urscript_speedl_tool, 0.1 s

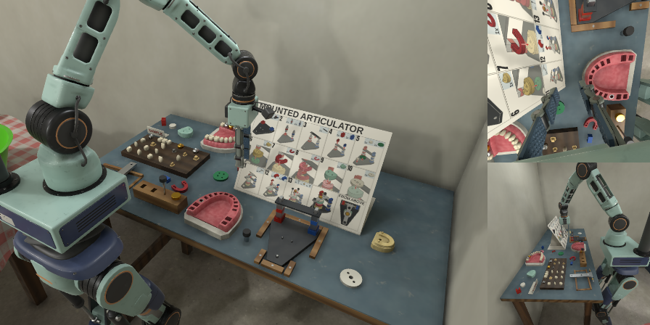R 3 597 917, 0 100 -2, -33 -2 -95, 42. Base. Camera 1586, 1 56 83, 100 -1 0

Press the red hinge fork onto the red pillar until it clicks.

speedl(in_tool([-0.203, -0.121, 0.013, 0.00, -0.01, -0.15]), a=5)
rq_move(178)
set_base([0.000, 0.000, 0.00])
